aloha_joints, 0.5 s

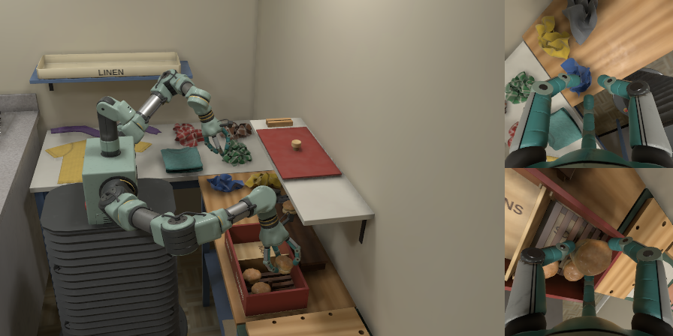R joints 121 62 -115 96 -121 97 -92, 540 -447 131, 29 -14 -95, 4 -99 16, 55, tips 0 -32 146, 35 20 146, -29 17 146. L joints 128 42 -98 121 -109 101 -49, 448 160 231, 37 -4 -93, -11 -99 0, 32, tips 0 24 146, 21 -12 146, -20 -12 146. Torso joints 207. Base. Camera 127 -1621 1156, 22 85 -49, 97 -22 4
[2.237, 0.725, -1.707, 2.114, -1.903, 1.766, -0.851, 0.22, 0.000, 0.024, 0.146, 0.021, -0.012, 0.146, -0.020, -0.012, 0.146, 2.117, 1.091, -2.012, 1.670, -2.116, 1.690, -1.606, 0.38, 0.000, -0.032, 0.146, 0.035, 0.020, 0.146, -0.029, 0.017, 0.146, 0.207, 0.000, 0.000, 0.000]

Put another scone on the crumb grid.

[2.237, 0.726, -1.708, 2.114, -1.903, 1.766, -0.851, 0.22, 0.000, 0.024, 0.146, 0.021, -0.012, 0.146, -0.021, -0.012, 0.146, 2.114, 1.105, -2.036, 1.566, -2.109, 1.718, -1.671, 0.28, 0.000, -0.027, 0.145, 0.029, 0.015, 0.145, -0.022, 0.015, 0.144, 0.207, 0.000, 0.000, 0.000]
